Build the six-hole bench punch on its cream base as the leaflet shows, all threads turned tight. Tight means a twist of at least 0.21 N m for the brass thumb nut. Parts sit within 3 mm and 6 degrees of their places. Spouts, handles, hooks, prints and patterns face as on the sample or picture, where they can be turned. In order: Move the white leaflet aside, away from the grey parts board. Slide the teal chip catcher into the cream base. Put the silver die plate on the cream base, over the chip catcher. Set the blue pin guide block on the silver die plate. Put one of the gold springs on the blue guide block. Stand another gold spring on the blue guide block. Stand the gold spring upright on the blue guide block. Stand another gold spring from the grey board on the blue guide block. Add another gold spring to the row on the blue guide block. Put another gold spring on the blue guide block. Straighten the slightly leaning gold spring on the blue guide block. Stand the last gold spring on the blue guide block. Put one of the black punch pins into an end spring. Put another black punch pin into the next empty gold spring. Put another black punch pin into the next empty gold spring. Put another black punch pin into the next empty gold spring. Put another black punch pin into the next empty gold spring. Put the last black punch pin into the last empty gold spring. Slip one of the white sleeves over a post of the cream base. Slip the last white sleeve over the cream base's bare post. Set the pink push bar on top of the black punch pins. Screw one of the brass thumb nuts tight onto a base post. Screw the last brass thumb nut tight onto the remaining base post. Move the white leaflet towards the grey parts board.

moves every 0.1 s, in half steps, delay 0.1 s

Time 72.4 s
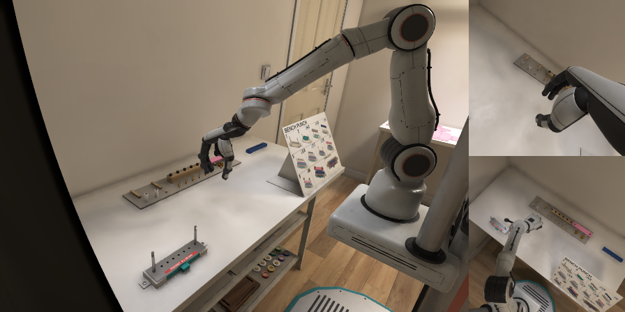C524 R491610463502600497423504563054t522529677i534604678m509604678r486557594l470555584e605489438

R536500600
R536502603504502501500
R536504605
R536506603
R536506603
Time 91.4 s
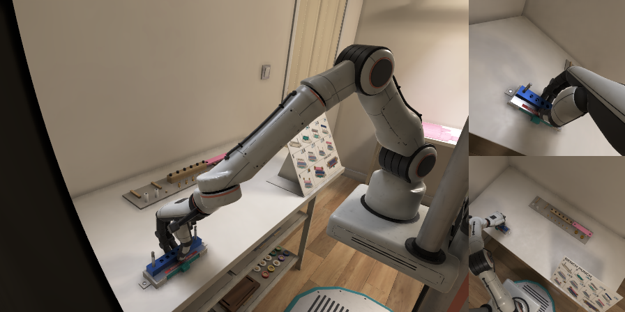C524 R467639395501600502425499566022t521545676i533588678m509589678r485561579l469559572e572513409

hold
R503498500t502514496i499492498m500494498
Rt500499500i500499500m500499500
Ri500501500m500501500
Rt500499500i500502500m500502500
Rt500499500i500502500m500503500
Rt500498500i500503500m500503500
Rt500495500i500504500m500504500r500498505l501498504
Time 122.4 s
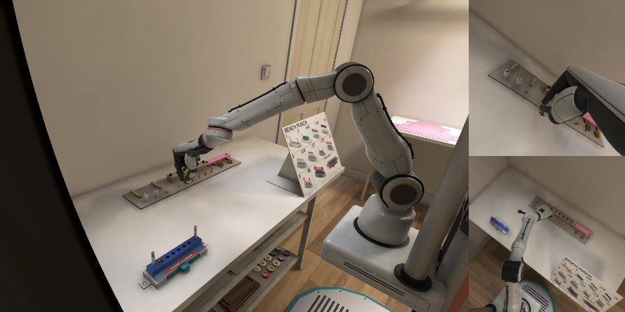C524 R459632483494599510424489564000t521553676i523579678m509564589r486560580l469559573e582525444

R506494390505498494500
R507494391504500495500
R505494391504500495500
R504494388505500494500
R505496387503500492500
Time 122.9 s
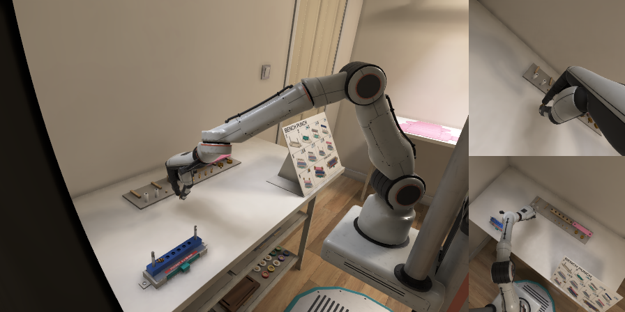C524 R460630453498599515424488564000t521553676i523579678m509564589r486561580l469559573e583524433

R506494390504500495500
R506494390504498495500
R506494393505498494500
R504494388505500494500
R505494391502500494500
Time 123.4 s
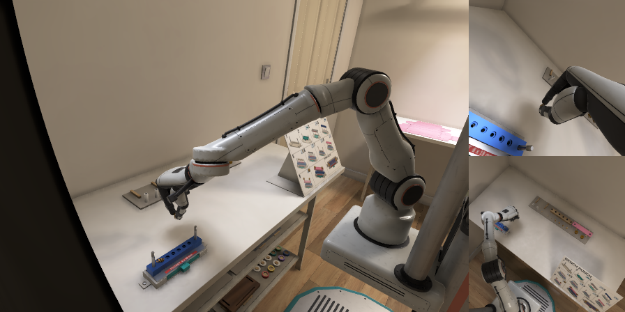C524 R461629426501598520423488563000t521553676i523579678m509564589r486561580l469559573e580526421

R505494394502500494500
R506494400504500495500
R504496408504500495500
R502496423
R502496446501500498500
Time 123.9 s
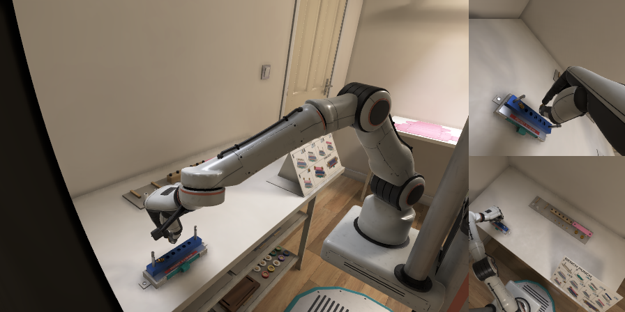C524 R462628396506597524423489563000t522553676i523579678m509564589r486561580l469559573e576534408

R503496464
R503498480
R502498494498498499500
hold
R502498501
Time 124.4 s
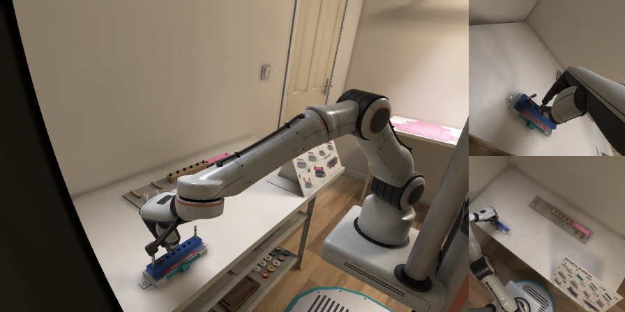C524 R463628389507597525423489562000t521553676i523579678m509564589r486561580l469559573e574537403

hold
hold
hold
hold
hold
hold
R502498501
R500498503
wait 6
R502504501
R503510500
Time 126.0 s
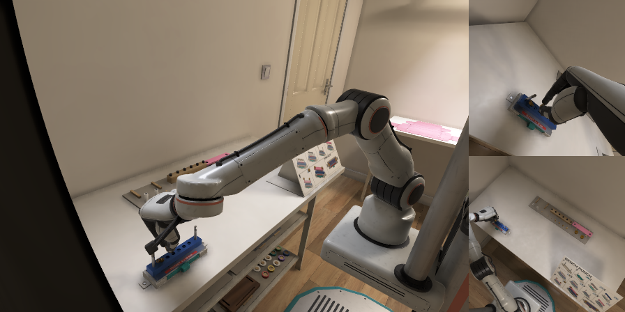C524 R463628389507597525423490562000t521553676i523579678m509564589r486561580l469559573e574537404

R503516500
R503518500502502501500
R502518501
R501514498
R501506498
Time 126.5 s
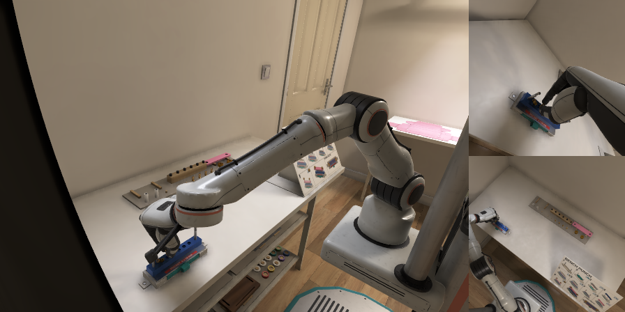C524 R463632389507596525423489563000t521553676i523579678m509564589r486561580l469559573e573539403

R500502497
R498500499
R498500499
R500500500496500502500
R503500502493500505500t502509497
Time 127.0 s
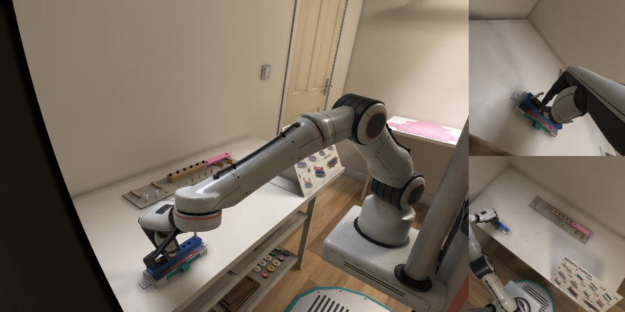C524 R462634388507597525423489563000t521553676i523579678m509564589r486561580l469559573e572540402

R507498508487500510500
R510498510482500516500
R510498510482500516500
R509500507484500513500
hold
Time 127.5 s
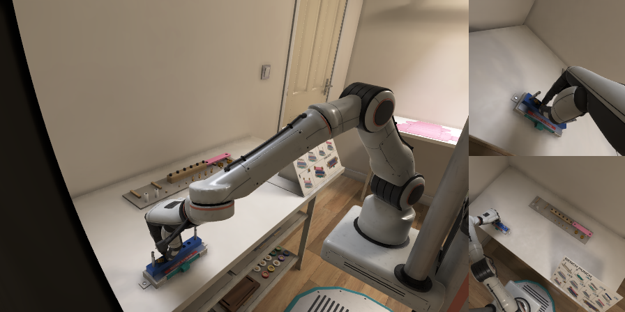C524 R463634389498599515424489564000t522553676i523579678m509564589r486561580l469559573e578533407

R503498502498500503500
hold
hold
Rt500507498i501493498
Rt500502499i500498499
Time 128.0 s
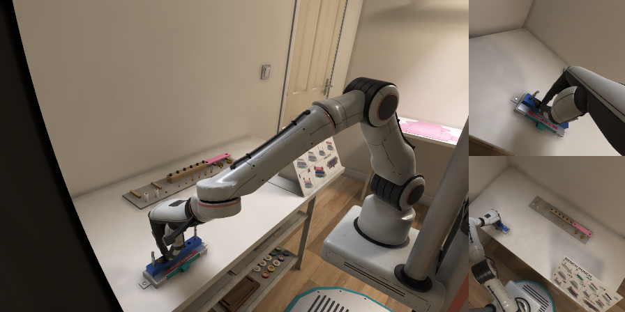C524 R463635390494599510424489565000t523553676i523579678m509564589r486561580l469559573e580531408

Rt500499500i500501500
Rt500499500i500501500
Rt500498500i500502500
Rt500498500i499502500
Rt500498500i499502500
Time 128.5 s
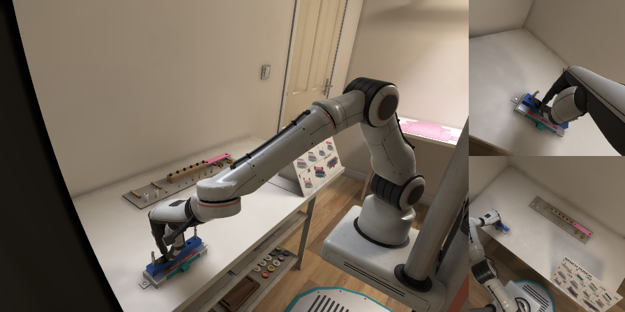C524 R463634390494599510424489565000t522551676i523581678m509564589r486561580l469559573e580531408

Ri499503500m500500503r500499502l500499502
Ri500503500m500498507r500498506
Rt500499500m500496508r500498505l501497507
Rt499499500m499500507r500498509l501499505
Rt499499501m499501506l501499503
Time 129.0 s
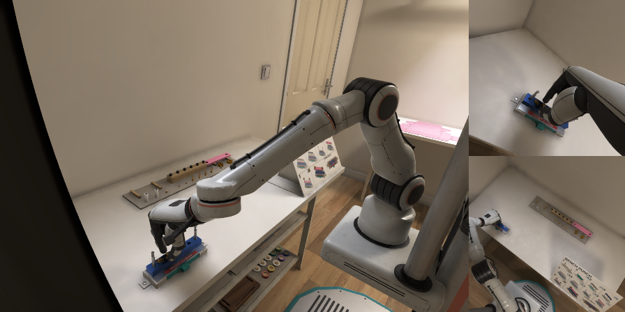C524 R463634390494599510424489565003t522549676i523584678m509562595r486559584l469557576e580531408

Rm500501506r500499507l500500502
Rm500500503r500500503l500500502
R501498498501500498500m500500503r500500503l500500502
R498498496504500495500m500500503l501500502
R497496495507500495500i499500500l501500502
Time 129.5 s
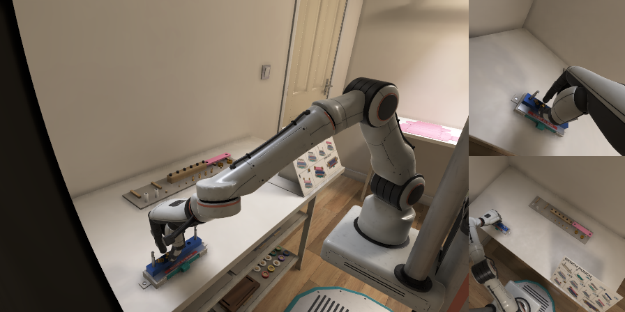C524 R463634390494599510424489565004t521548677i523585678m509562602r486557593l469556581e579531408

R497498495508500493500m500500502l501500502
R497498495508500493500l500500502
R495498493508500493500l500499502
R495496493508500493500
R495496493508500493500
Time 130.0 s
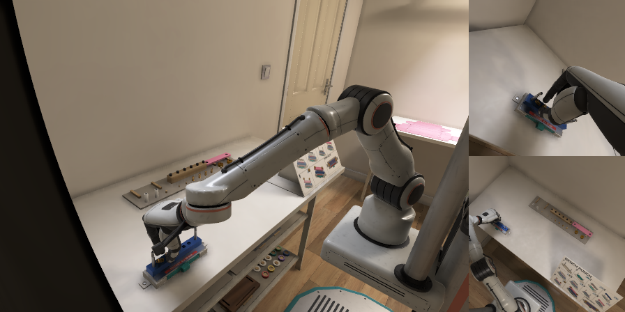C524 R462634388500599516424489564004t521548677i522585678m509562605r486557594l470556583e576535405

R497498495508500493500
R497498495508500493500
R495498493508500493500
R495498493508500493500
R497500495508500493500
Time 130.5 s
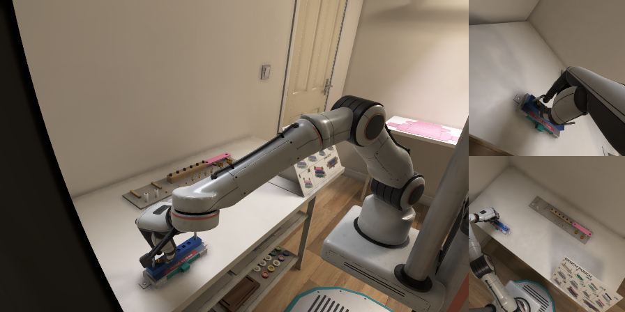C524 R460634387507597524423489563004t521548677i522585678m509562605r486557594l469555584e571541401

R498502496507500495500
R498502496507500495500
R497500495507500495500
R497502495507500495500
R497500495507500495500
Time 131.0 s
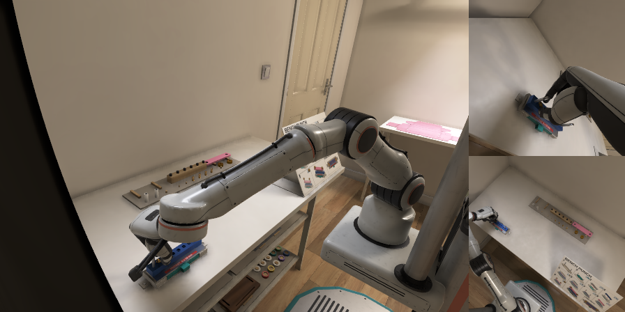C524 R459634385512594531423490563004t521548677i522585678m509562605r486557594l469555584e567548398

R498502496508500493500
R498502496508500493500
R497502495507500495500
R497500495507500495500
R498500496507500495500
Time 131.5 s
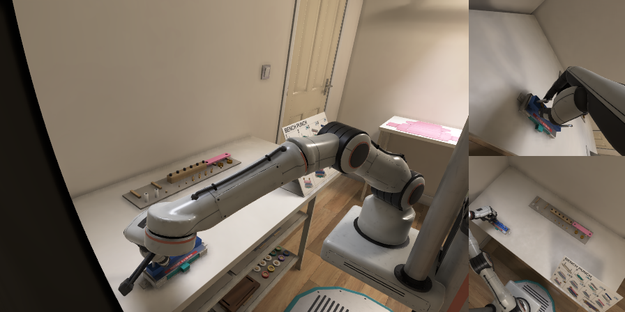C524 R458635384517591537422490562004t521548677i522585678m509562605r486557594l469555584e564556395

R500502497504500495500
hold
hold
hold
Rt500506500i501495500
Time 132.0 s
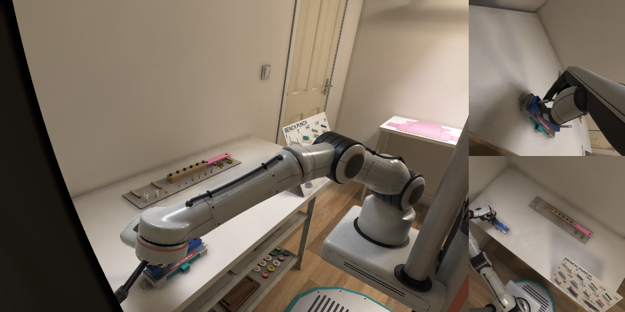C524 R458635383520590540422490562004t521548677i522585678m509562605r486557594l469555584e562560393

hold
Rt500506500i501495500
R500500503t500506499i500495500
Rt501503499i500498499
R502500501t502506498i501494498m500500498r500500498l501500498
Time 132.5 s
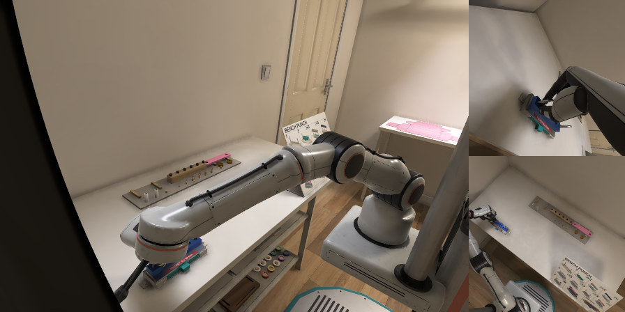C524 R458635383520590540422490562000t520553677i523580679m509562605r486557594l469555584e562560393

Rt502510497i502491496m500499495r500500496l501501496
Rt502510497i501490497r500500496
Rt502510497i501490497m500500495r500500496l501501496
Rm500500495r500500496l501501497
Rr500500496l501501497
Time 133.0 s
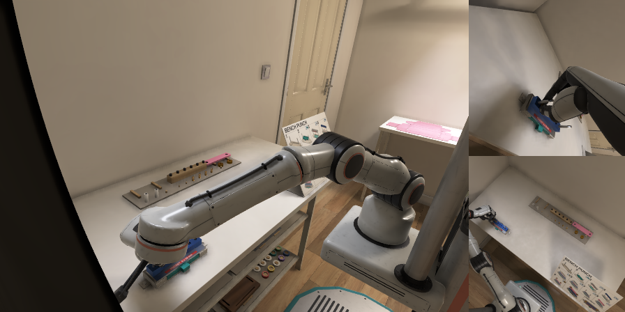C524 R458635383520590540422490562000t520555676i523578678m509562599r486557589l470557580e562561393

Rm500500496r500501496l500501497
Rm500500496r500501496l500501497
Rt501505499i501496499m500500499r500500499l500500499
Rt500499500i500499500m500500502r500499502l500499502
Ri500501500l500500502
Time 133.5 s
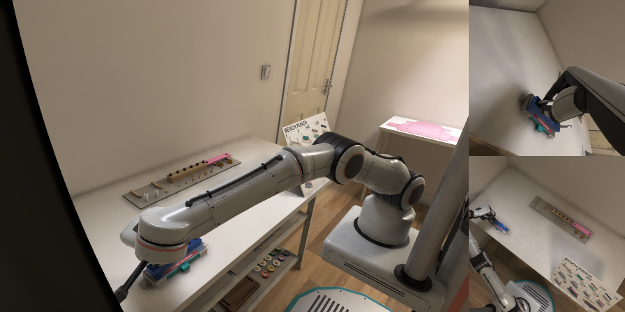C524 R458635383520590540422490562000t520555676i523578678m509562594r486558584l470558576e562561393

Rt500498500i500501500l501500502
Rt500498500i499502500
Rt500497500i499503500
Rt501494500i499506500m500500503r500500503l500499502
Rt501493500l500498504
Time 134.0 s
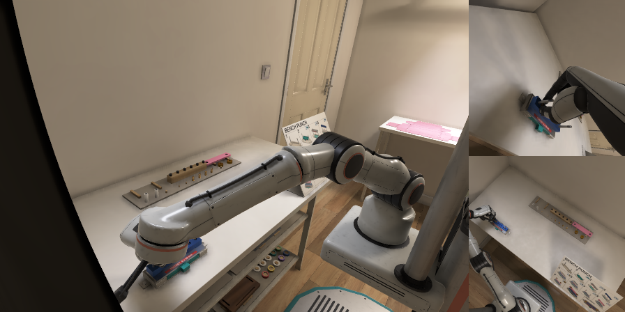C524 R458635383520590540422490562000t520553676i523580678m509562597r487557587l470557578e562561393

Rt502494500i500503500m500500503
Rt502496500i500501500m500500503r499500503l500499503
Rt501500500m500500503r499500503l500500503
Rt500502500m499500503
Rm499500503r500500502
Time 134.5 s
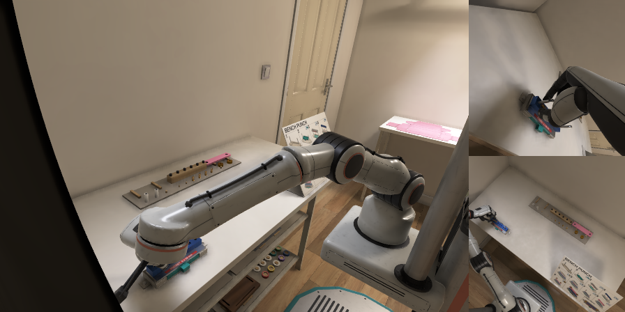C524 R458635383520590540422490562007t522546676i522585678m509562603r486557592l469555584e562561393

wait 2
R502488501m500500501
R502474501
R502456501
R503444500
R503436500
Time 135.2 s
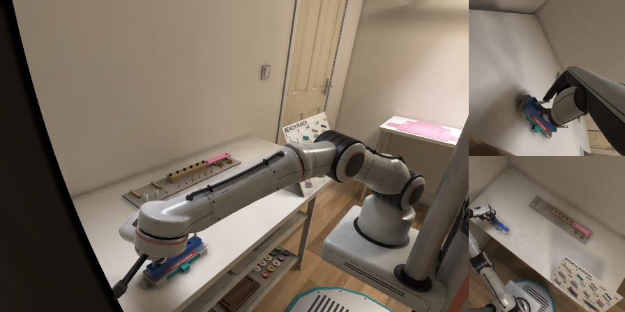C524 R458631383520590540422490562005t522547676i522585678m509562606r486557593l469555584e562559394

R504440501
R503454502
R503470502
R503484502
hold
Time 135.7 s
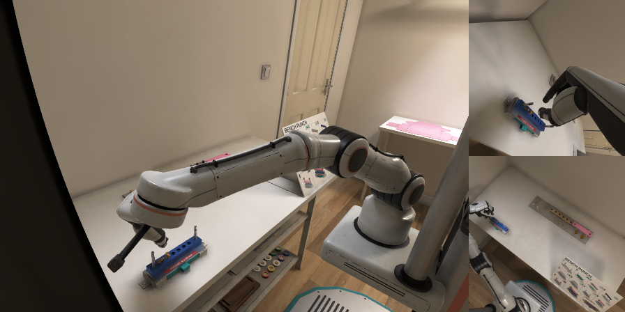C524 R458617383520590539422490562005t522547676i522585678m509562606r486557593l469555584e563557394

R502498501
hold
hold
Ri500501500
Rt499494502i499510502
Rt499475504i498530504
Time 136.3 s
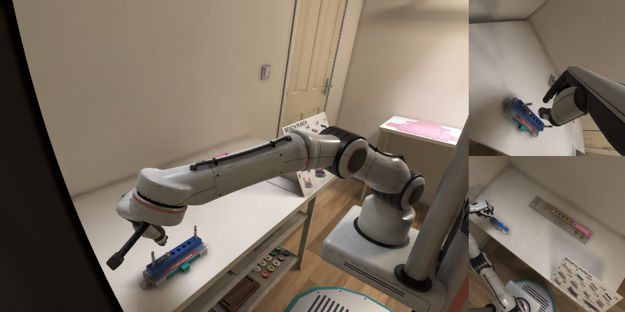C524 R458617383520590539422490562005t522547676i522585678m509562606r486557593l469555584e563557394

Rt499455503i498545502
Rt501449498i500547497
Rt501461494i501534494
hold
hold
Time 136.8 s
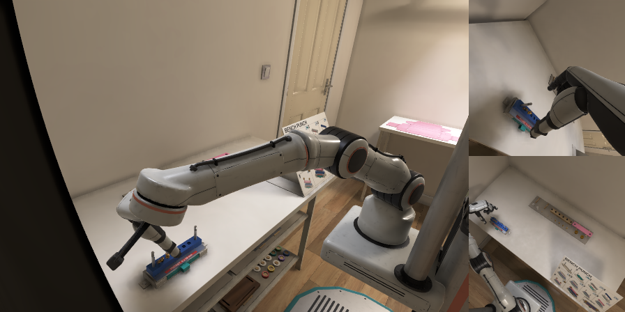C524 R458617383520590540422490562088t521493678i521641678m508562606r486557593l469555584e563557394

hold
Rt500499500i500501500
hold
hold
hold
R503500502499500502500t500508502i500497501
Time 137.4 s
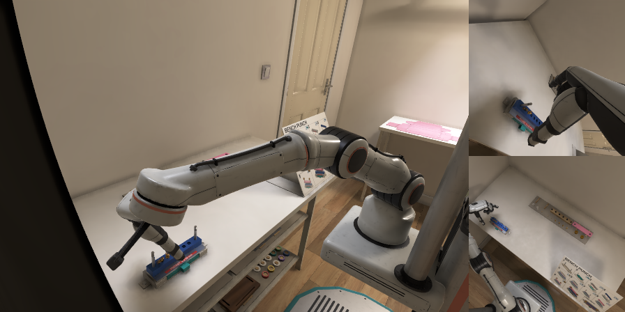C524 R458617383520590540422490562100t521484675i522649676m508562606r486557593l469555584e563557394

R505502504495498503500t500514502i500492502
R505502507489498507500t500516501i500489502
R507502508487500510500t500512500i500489501
R508504506486500512500t500510500i500489500
R508506506485500509500t500512500i500490500
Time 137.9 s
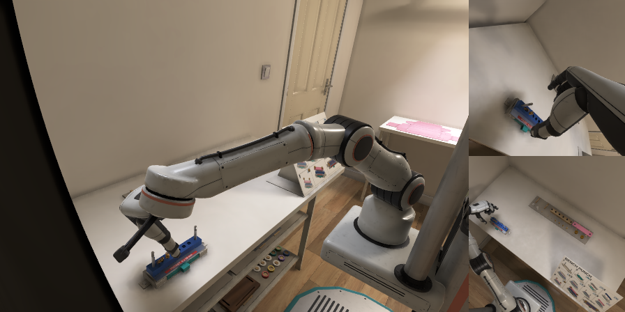C524 R458618384516593534422491562077t522501677i522637678m508562606r486557593l469555584e566550397

R508504506485500509500t500513500i500490500
R507504508485500509500t500511500i500489500
R507504508484498510500t500509499i500490500
R507506508484500510500t500508494i500489499
R508506506487500510500t500509487i500489491
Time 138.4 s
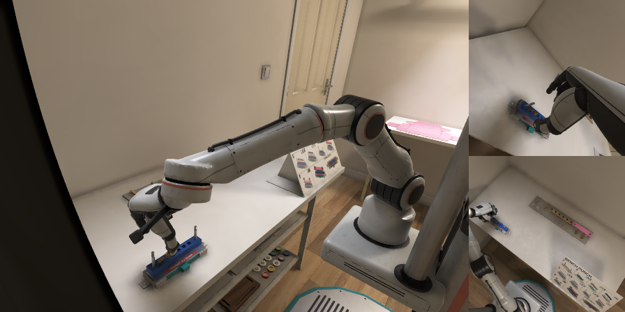C524 R459620385508597521422493562052t522518677i522620678m508562606r486557593l469555584e573539403

R508506506487500510500t500508486i500488485
R507504508485500509500t500504491i502489480
R507504508485500509500t501504491i502490487
R507506508487500510500t502509492i502490493
R508506506486500512500t502512494i501490499
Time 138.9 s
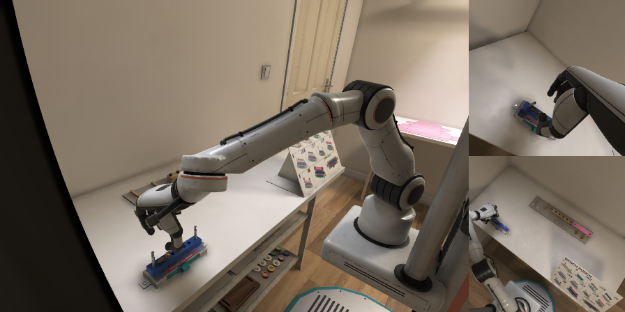C524 R460623386499600508423494563031t522529661i524600658m508562606r486557593l469555584e578532408

R508506506484500510500i500495500
R507506508485500509500i500495500
R507506508487500510500t500503500i500496500
R508506506487500510500
R508506506485500509500t500502500
